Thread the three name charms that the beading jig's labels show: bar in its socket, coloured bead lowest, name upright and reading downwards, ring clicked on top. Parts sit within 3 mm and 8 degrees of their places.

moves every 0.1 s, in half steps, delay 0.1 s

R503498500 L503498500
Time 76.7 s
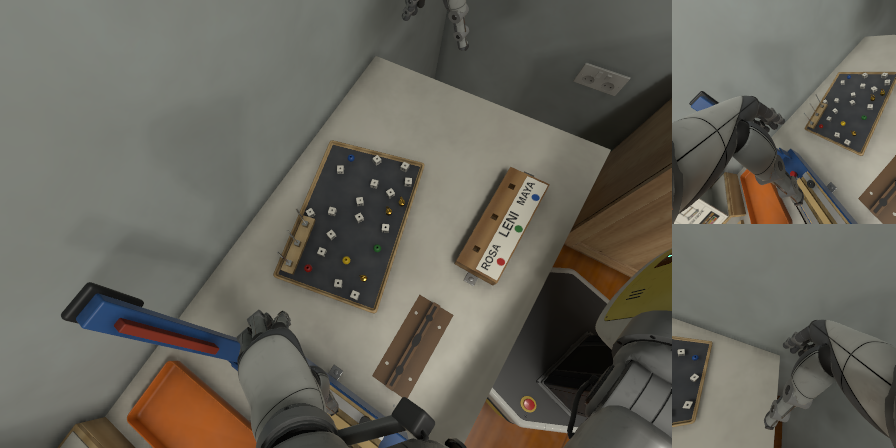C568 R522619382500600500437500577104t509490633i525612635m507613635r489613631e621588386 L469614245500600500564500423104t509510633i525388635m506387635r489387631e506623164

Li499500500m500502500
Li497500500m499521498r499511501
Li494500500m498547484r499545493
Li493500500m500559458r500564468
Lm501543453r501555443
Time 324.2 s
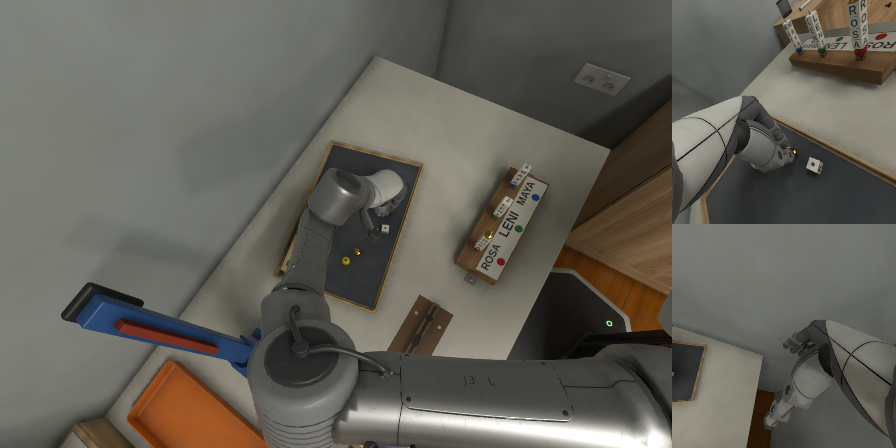C568 R540579381500600500437500577104t509490633i525612635m507613635r489613631e636547392 L501685324500600500423500436000t517458634i518444635m507453580r489456571e476590238

Lt501496500
Lt500497499i500503499
L503496500i500505499m500500497r500500497
L503492500t500497498i501506498
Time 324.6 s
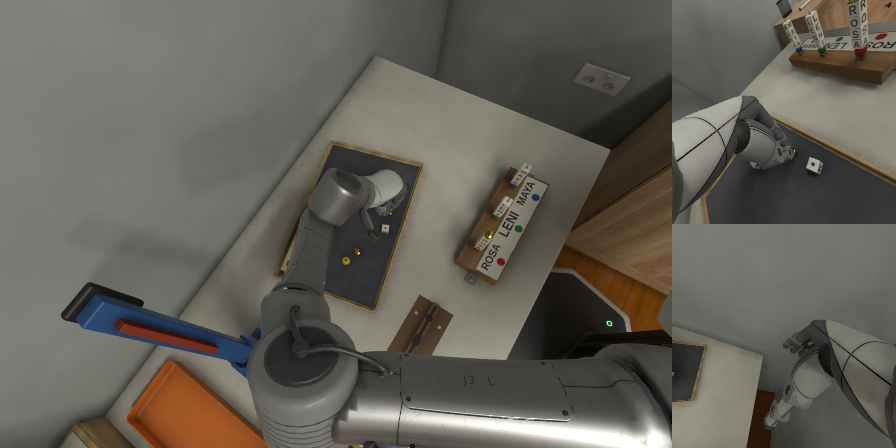C568 R540579381500600500437500577104t509490633i525612635m507613635r489613631e636547392 L501685324500600500423500436000t517457634i518444635m507453579r489456570e476590238

L504482501500502500500t500496499m500500496r500500497
L508466499500510500500m500500497r500499497
L515452497500522500500t500495499i500503499m500500497
L533444494500530500500
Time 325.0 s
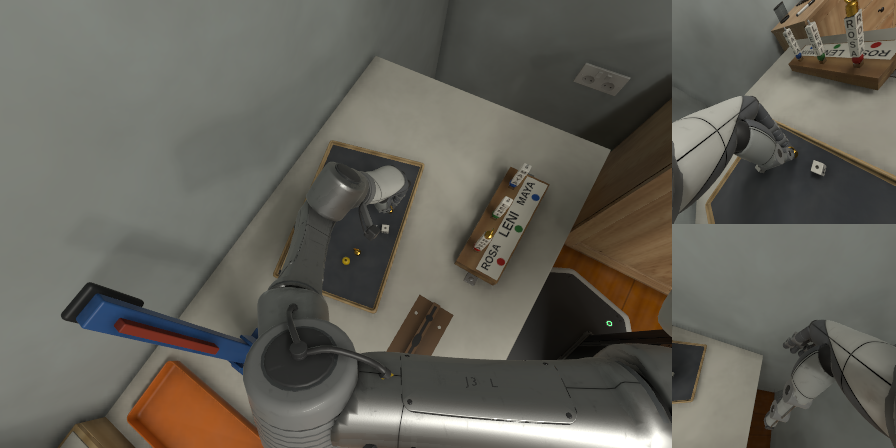C568 R540579381500600500437500577104t509490633i525612635m507613635r489613631e636547392 L502679324500600500418500443000t517457635i518445635m507453575r489456566e477586238

L552440493500534500500
L563446492500536500500
L572452491498538499500
L576458489498538499500e507476539
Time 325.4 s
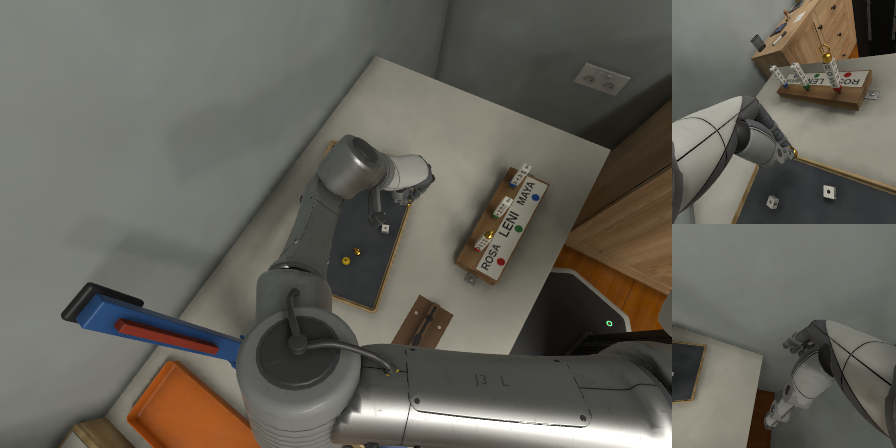C568 R540579381500600500437500577104t509490633i525612635m507613635r489613631e636547392 L514667322500600500406500467000t517457635i518445635m507453574r489455566e477580242

L576458489498538499500
L576460489498538499500
L576460489498536499500
L576460489498536499500
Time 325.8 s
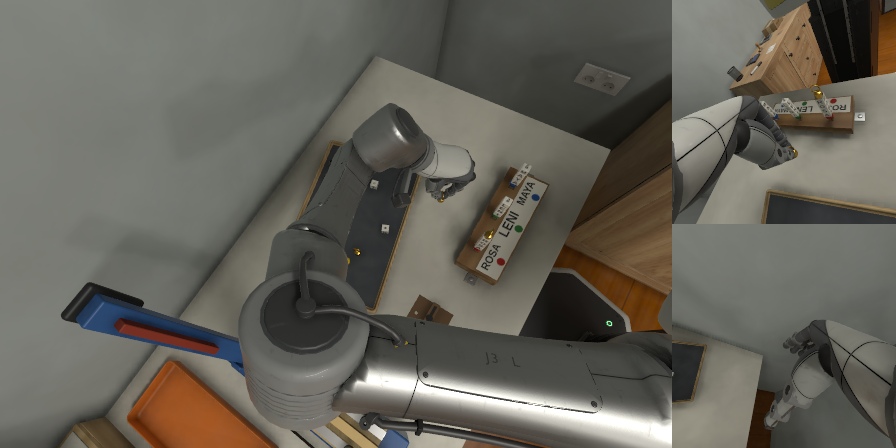C568 R540579381500600500437500577104t509490633i525612635m507613635r489613631e636547392 L530659320500600500400500494000t517457635i518445635m507453574r489455566e479574249

L578462489500538497500
L578466489500538497500
L577470488498536499500
L576482489498536499500
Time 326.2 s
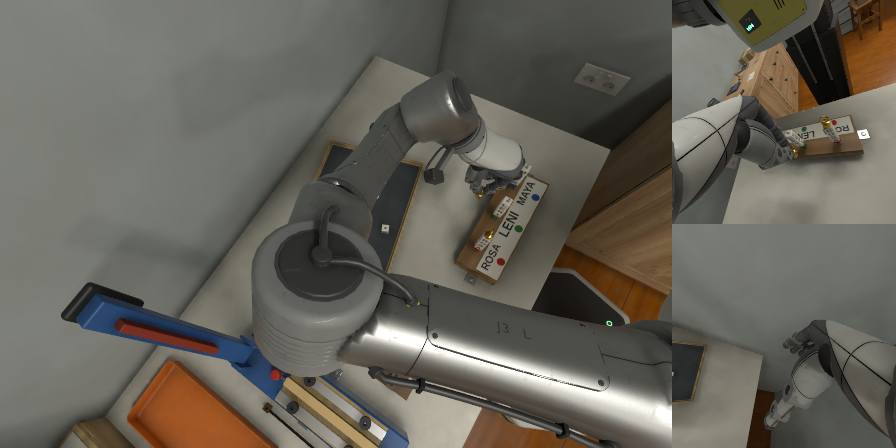C568 R540579381500600500437500577104t509490633i525612635m507613635r489613631e636547391 L547652318501600500403501523000t517457635i518445635m507453574r489455566e482571260

L570498490498536499500
L548510492500532500500
L525516495501526498500
L510512498500514497500
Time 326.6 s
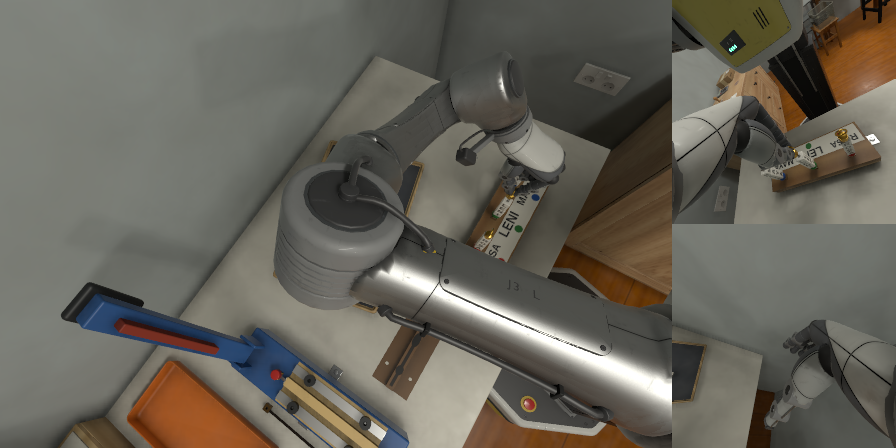C568 R541579381500600500437500577104t509490633i525612635m507613635r489613631e636547391 L558653317501600499411502546000t517457635i518445635m507453574r489455566e486572272

L501502498498504499500
L501498498
hold
hold
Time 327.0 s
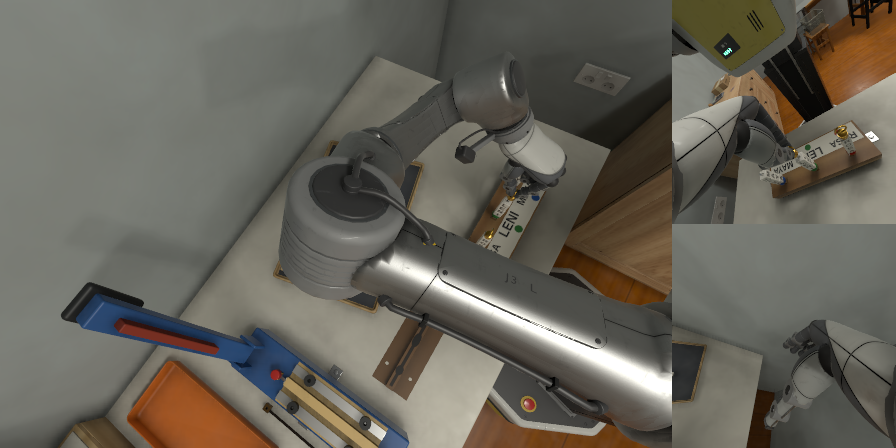C568 R541579381500600500437500577104t509490633i525612635m507613635r489613631e636547392 L558654316502600498412502547000t517457635i518445635m507453574r489455566e486573273

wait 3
Lt500496499
L500498497t500496499
Lt500496499
Lt500496499
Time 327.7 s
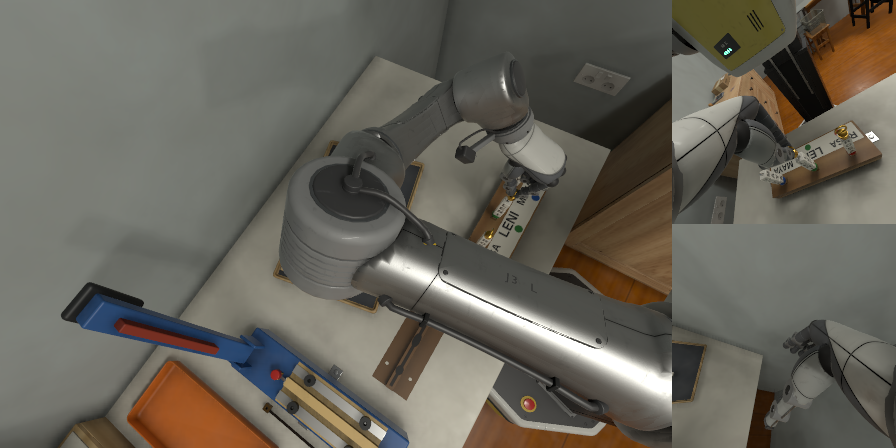C568 R541579381500600500437500577104t509490633i525612635m507613635r489613631e636547392 L558654316502600498412502547000t517457635i518445635m507453574r489455566e486573272

L501500498t500496498
Lt500496498
Lt500496499
L501500498502500501500t499496499
L503504497503500505500t499496499
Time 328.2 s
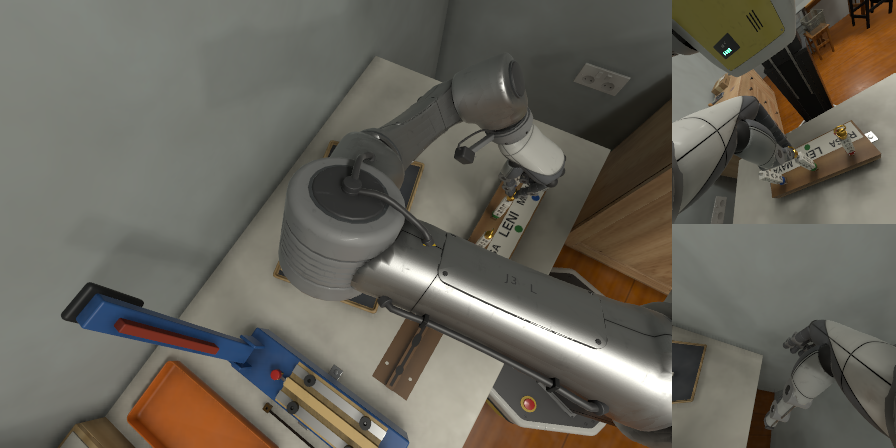C568 R541579381500600500437500577104t509490633i525612635m507613635r489613631e636547392 L557654316502600499412502547000t517457634i518445635m507453574r489455566e486573272

L504508498t499496499
L503510500500500503500t499496499
L501510498t499496499
Lt499496498
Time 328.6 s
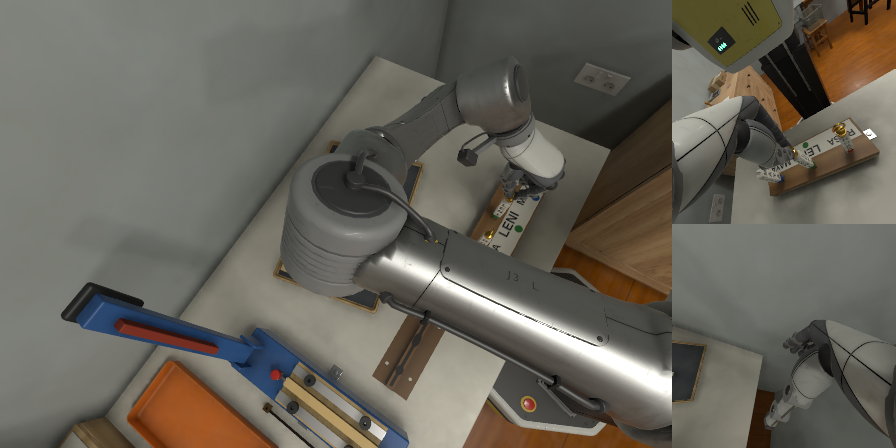C568 R541579381500600500437500577104t509490633i525612635m507613635r489613631e636547392 L558656316499600500412499547000t517457635i518445635m507453574r489455566e486573274

Lt499496498
Lt499496499
Lt499496499
Lt499495499
Lt499495499
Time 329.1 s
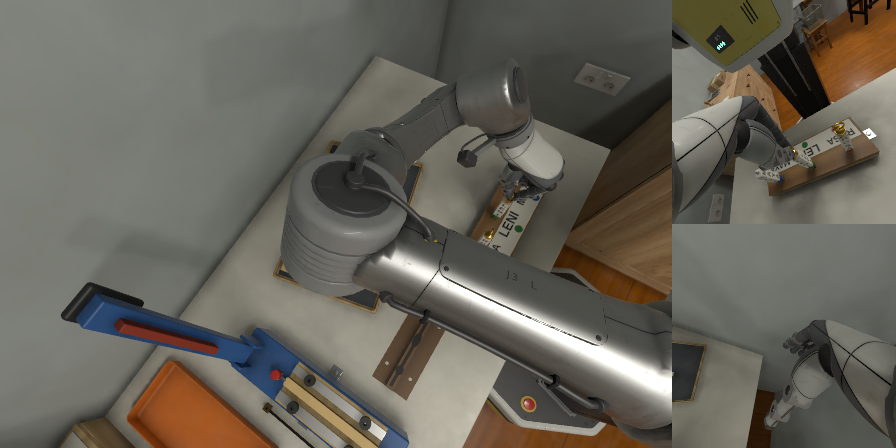C568 R541579381500600500437500577104t509490633i525612635m507613635r489613631e636547392 L558656316499600500412499547000t517457635i518445635m507453574r489455566e486573274

Lt499495499
Lt499496498
L501502498t499496498
L501510498t499496498
L501516498t499496499
L501518498t499496499
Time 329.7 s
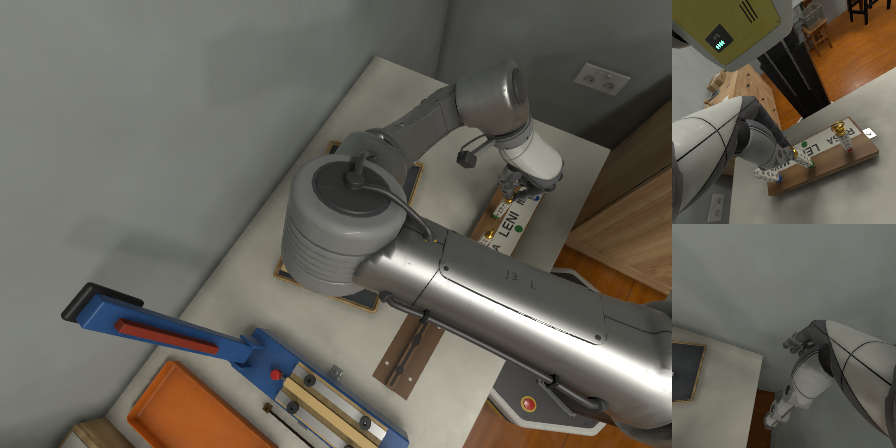C568 R541578381500600500437500577104t509490633i525612635m507613635r489613631e636547392 L558658316499600500412499547000t517457634i518446635m507453574r489455566e486574274

L501518498t499496499
Lt499496499
hold
hold
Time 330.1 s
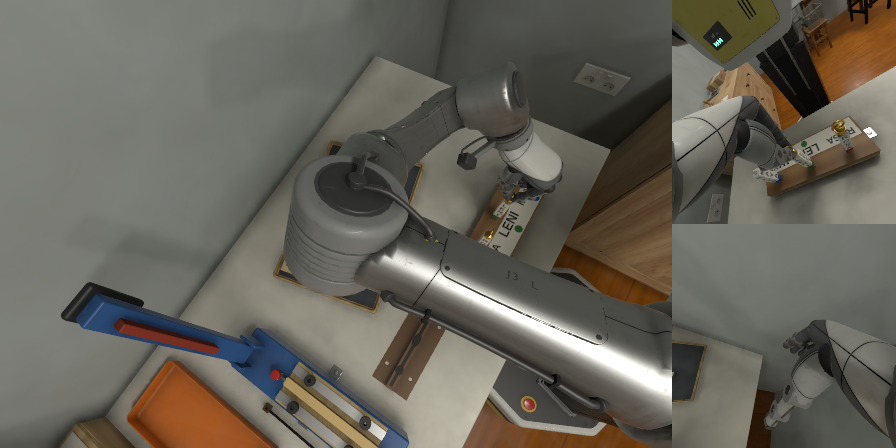C568 R541578381500600500437500577104t509490633i525612635m507613635r489613631e636547392 L558658316499600500412499547000t517457634i518446635m507453574r489455566e486575274

L500502497t500498500i500502500
L500492497t500499500i500499500
L501492498t500501500
Li500499500
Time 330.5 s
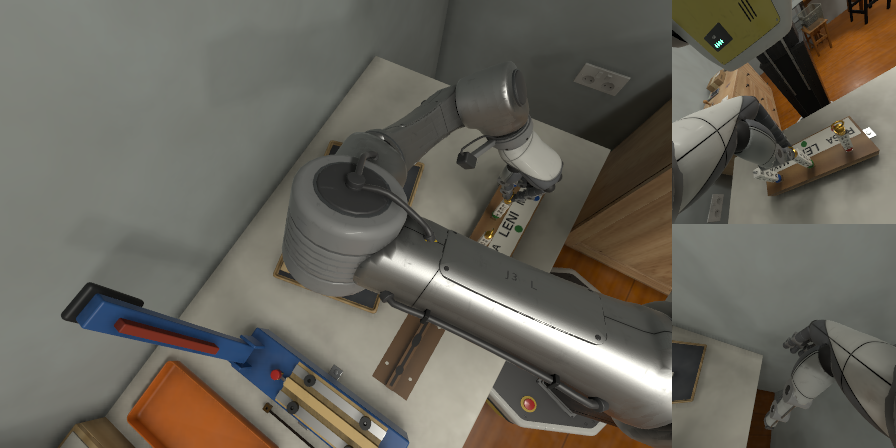C568 R540579381500600500437500577104t509490633i525612635m507613635r489613631e636548391 L557657316499600500412499547000t517458635i518445635m507453574r489455566e486574274

Lt500501500i500499500
Lt500502500i500499500
Lt499505500i499494500
Lt499508500i499489500m500500503r500501503
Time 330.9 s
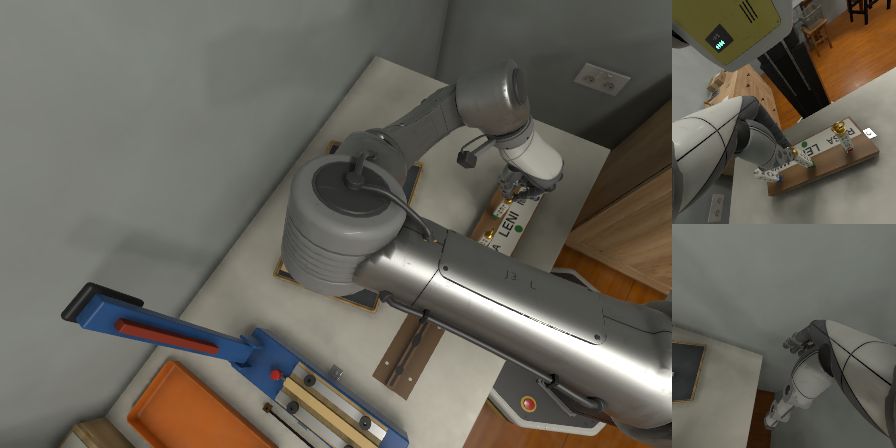C568 R541578381500600500437500577104t509490633i525612635m507613635r489613631e636547391 L558657316499600500412499547000t517460635i518444635m507453574r489455566e486574274

Lt498509500i498488500m500501504r500501504
Lt499506500r500501504
Lt500502500m500500502r500500503
L501496498m500499502
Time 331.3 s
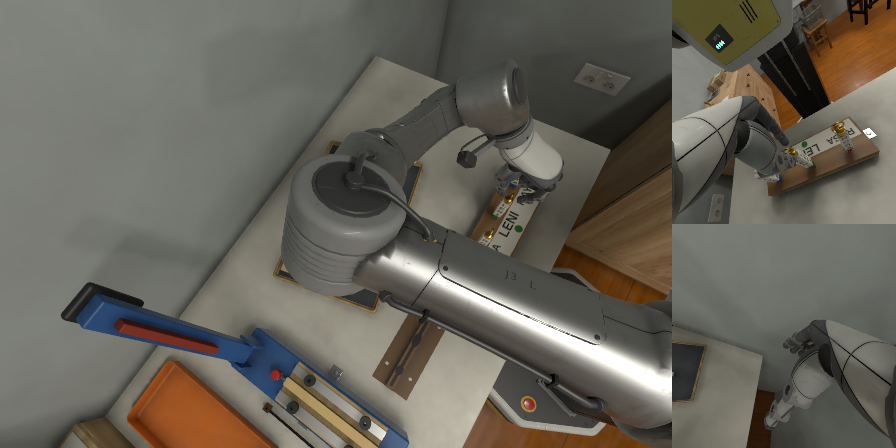C568 R541579381500600500437500577104t509490633i525612635m507613635r489613631e636547392 L558657316499600500412499547010t515469635i516432635m507454578r489457570e486574274

L501482498i500499500e503486500
L498464499500502500500m500500502
L484452495500512500500
L469452490500522500500
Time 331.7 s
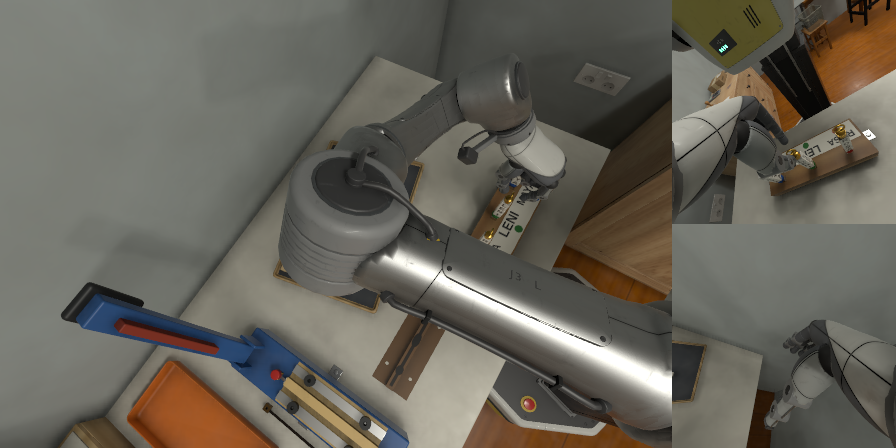C568 R541579381500600500437500577104t509490633i525612635m507613635r489613631e636547391 L557652316499600500413499549010t515468635i516431635m507453580r489456571e486569272

L449476487500528500500
L433502484500534500500
L426520483499536502500
L427526485499536502500
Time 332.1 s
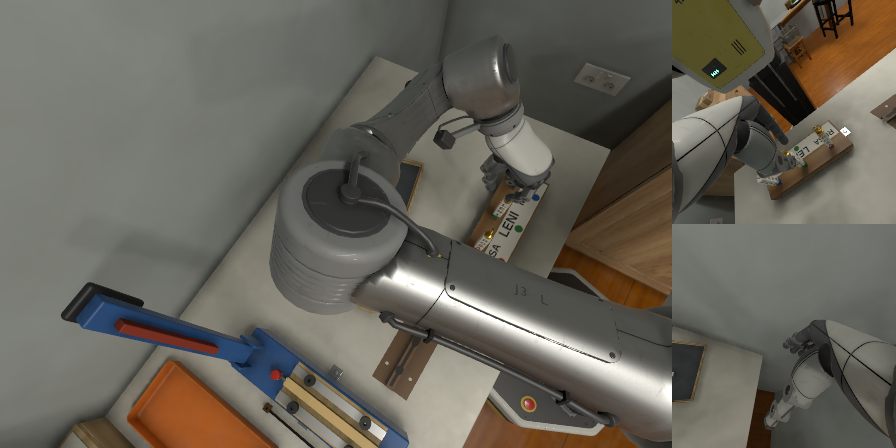C568 R541578381500600500437500577104t509490633i525612635m507613635r489613631e636547392 L544648313500600500426500567010t515468635i517431635m507453580r489456571e485569267

L430526484499536502500
L430526482499538502500
L430528482500538503500e498506499
L429528483500536503500
